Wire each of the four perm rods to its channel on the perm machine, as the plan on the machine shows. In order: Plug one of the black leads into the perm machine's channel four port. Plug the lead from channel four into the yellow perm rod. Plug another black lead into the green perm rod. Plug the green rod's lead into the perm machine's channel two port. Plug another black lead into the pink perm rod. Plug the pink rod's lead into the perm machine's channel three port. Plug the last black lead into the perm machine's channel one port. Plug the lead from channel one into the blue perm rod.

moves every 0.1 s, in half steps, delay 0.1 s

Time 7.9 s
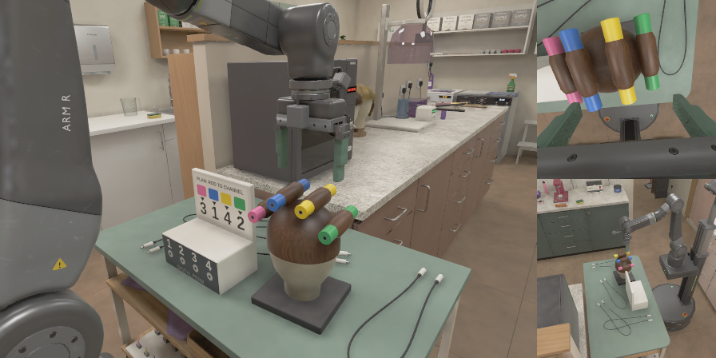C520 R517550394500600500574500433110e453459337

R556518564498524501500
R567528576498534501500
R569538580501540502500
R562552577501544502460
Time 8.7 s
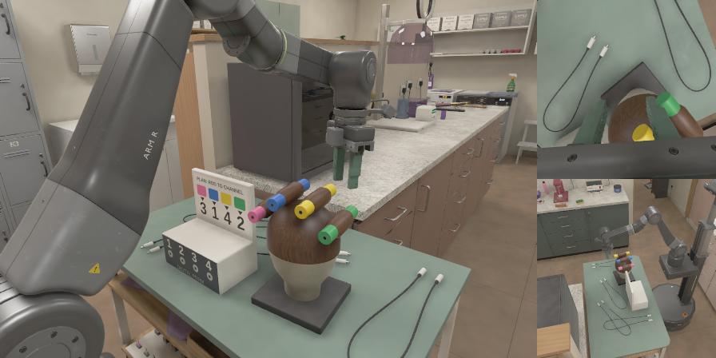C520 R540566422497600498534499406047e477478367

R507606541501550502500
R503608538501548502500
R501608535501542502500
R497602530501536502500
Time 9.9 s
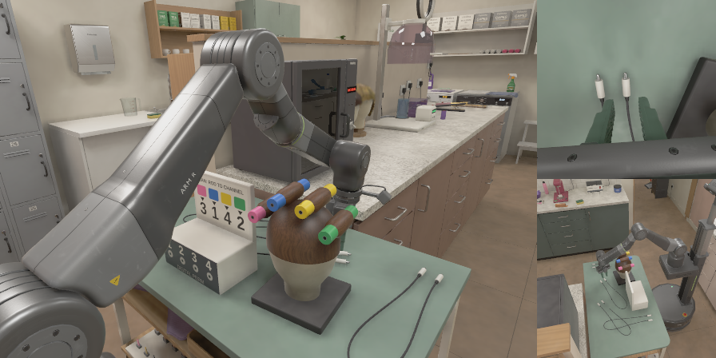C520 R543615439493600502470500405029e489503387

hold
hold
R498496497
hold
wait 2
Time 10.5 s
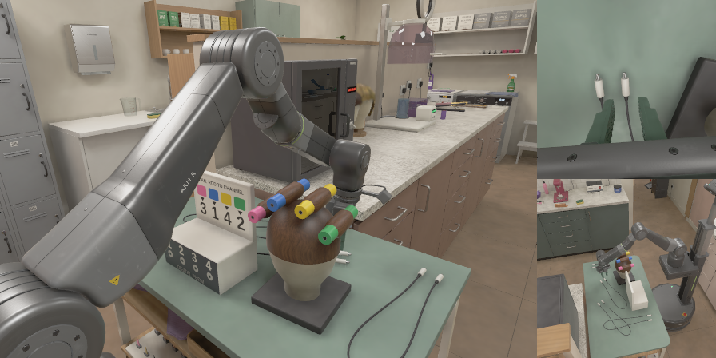C520 R542614438493600502470500405029e489502387

R500512500
R500528500500502500500
R500546500500504500500
R502552499500504500500
R501544497
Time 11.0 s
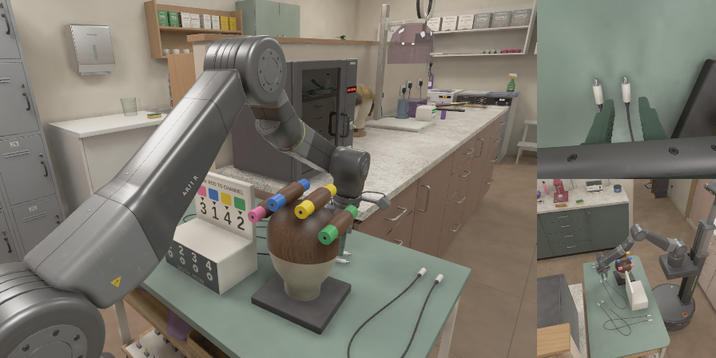C520 R543620439493600502468500405029e490506389

R499526498
R499512498
R499502498
hold
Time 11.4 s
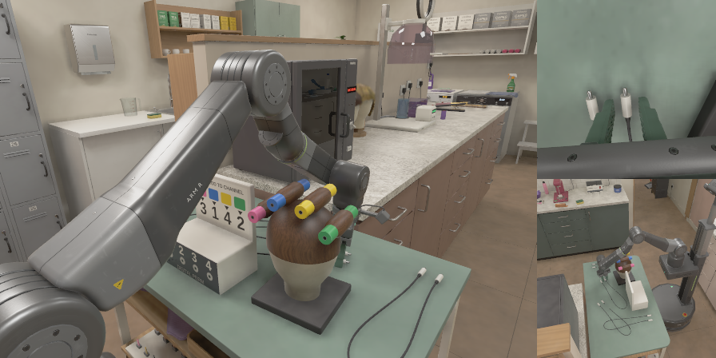C520 R543627439493600502468500405028e492510391

R499500498500500500471
hold
hold
hold
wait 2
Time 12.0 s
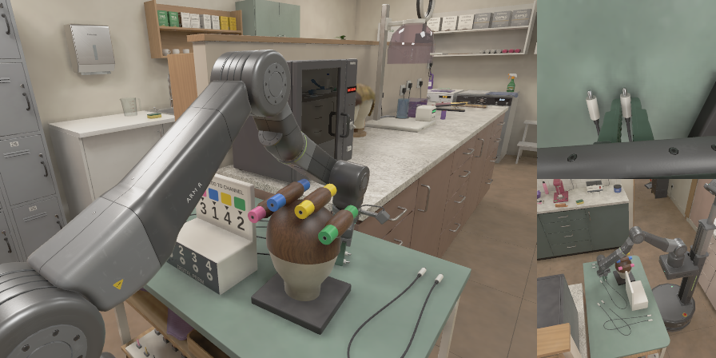C520 R543627439493600502468500405010e492510391

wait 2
R499484498
R497462499500498500500
R486432504502490499500
R472412508500478500500
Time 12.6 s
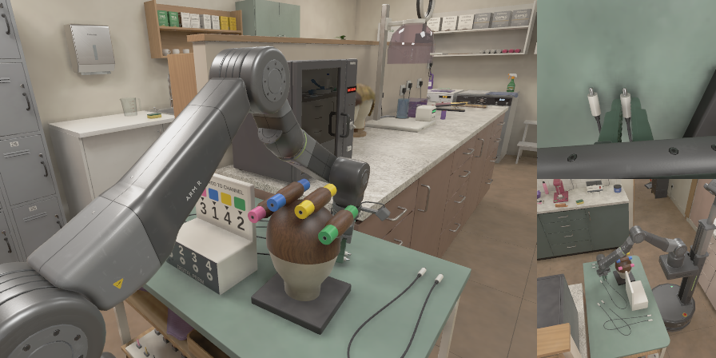C520 R543624439493600502468500405010e491508390

R457402518500464500500
R444404523500454500500
R438406525500448500500
R437406523500442500500
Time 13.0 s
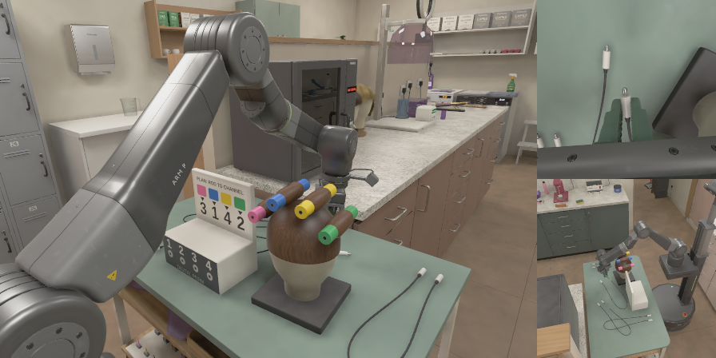C520 R536607442493600501488500401010e482496386

R436406519498440501500
R436408514498440501500
R432410505500440500500
R426412492501442502500
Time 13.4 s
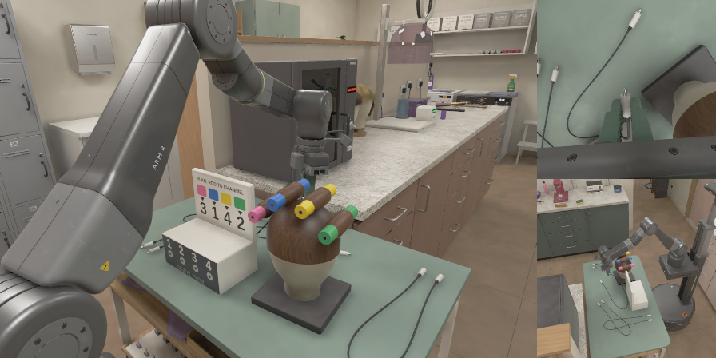C520 R520584447494600497537500407010e471486382

R423420471501448502500
R424432453500456500500
R427452432498470501500
R429472417498482501500
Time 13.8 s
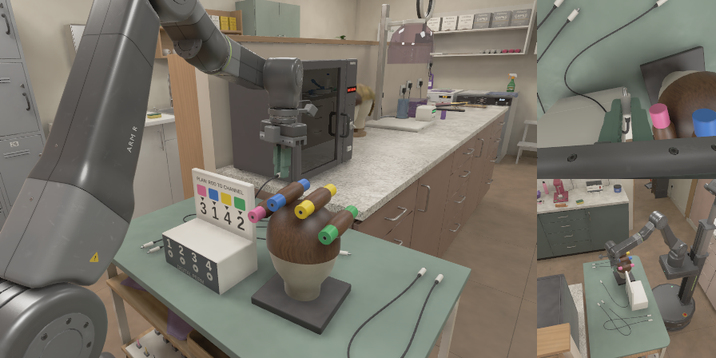C520 R504567442495600496570500429010e459474372

R432494410
R434512409500498500500
R439538413
R444558422
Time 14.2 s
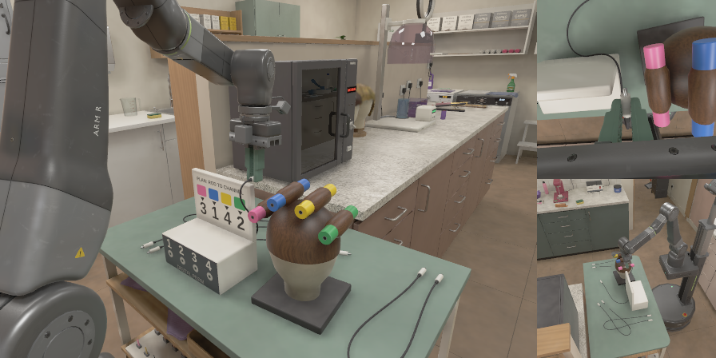C520 R490564426496600495576500435010e450464355

R449574430
R455582439
R459590443
R463594448
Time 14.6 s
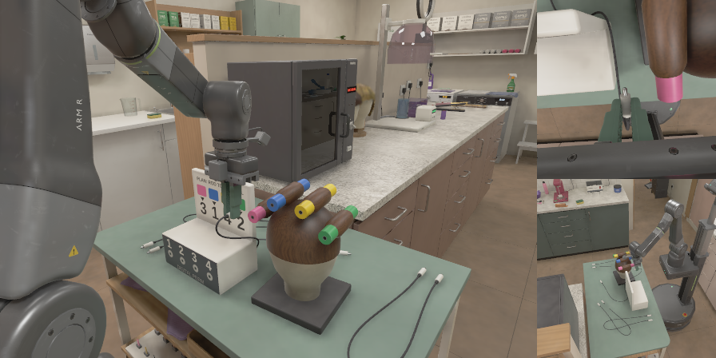C520 R477580408496600495576500435010e446461350

R466598457
R466600469
R451592486
R435580505
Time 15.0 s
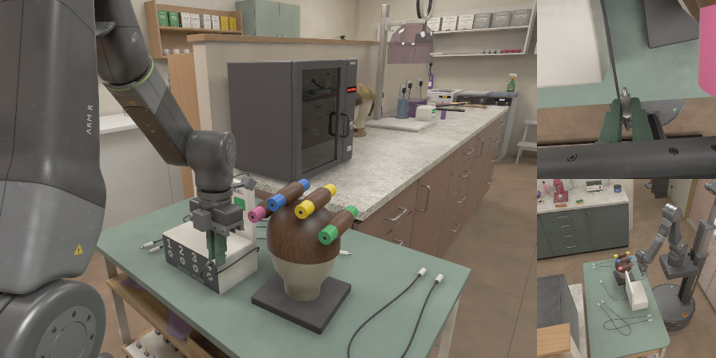C520 R469602399496600495576500435010e446465360

R436562521
R449546532
R477528531
R501516525
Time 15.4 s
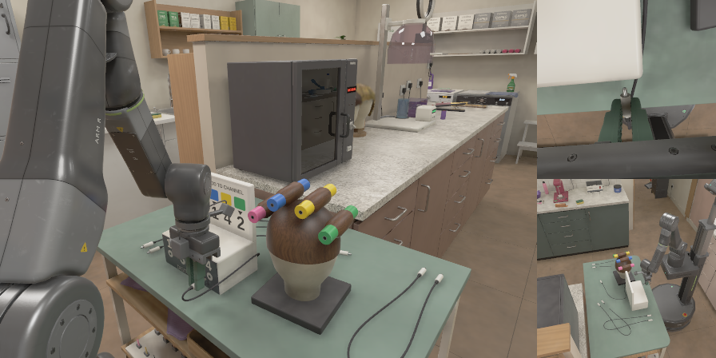C520 R457617403496600495576499435010e440473374

R509506511
hold
hold
hold
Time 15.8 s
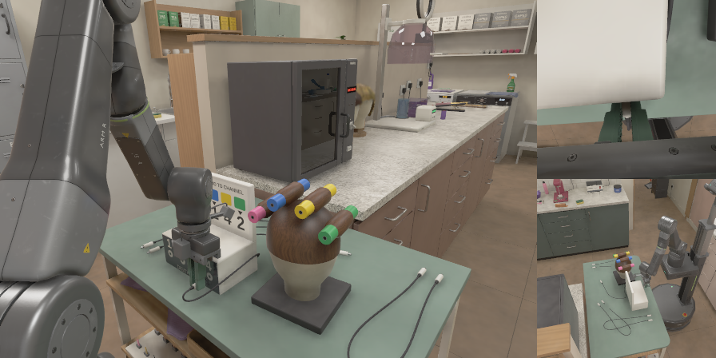C520 R457619406496600495576500435010e441475378

R505496504
R508494509
R510496513
R513498513
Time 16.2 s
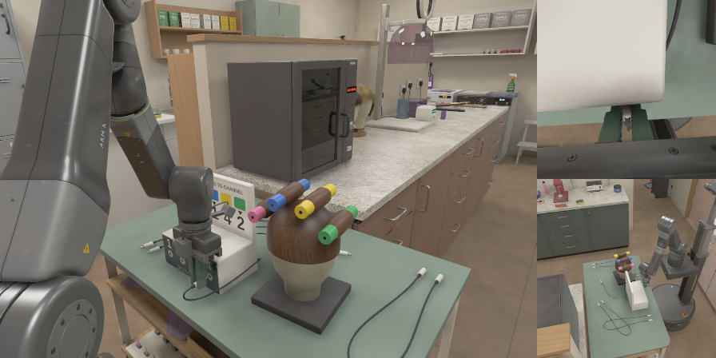C520 R457619407496600495576500435010e441475378

R513500513
R516498518
R516496518
R515496517
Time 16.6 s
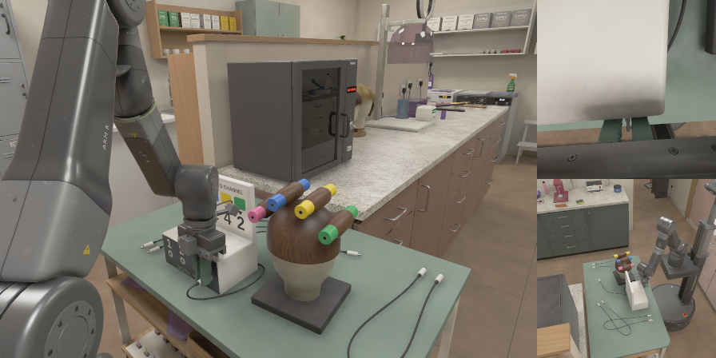C520 R460619410495600494576500435010e443477379

hold
R509496511
R502496503
R495496496
